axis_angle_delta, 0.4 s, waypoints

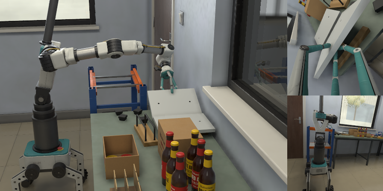R 794 -349 864, 3 -84 -54, -2 54 -84, 10, tips 0 -23 199, 4 4 199, -4 4 199. Base. Camera 390 -2432 1620, 11 93 -34, 99 -12 -1

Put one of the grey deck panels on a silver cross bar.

position: 0.0 -0.9 1.6; rotation: 0.96 -0.19 -0.18 0.2; gripper: 1.4; thumb: 0.0 1.5 -0.4; index: -1.9 -1.2 -0.9; middle: 1.9 -1.2 -0.9
base: 0.0 0.0 0.0
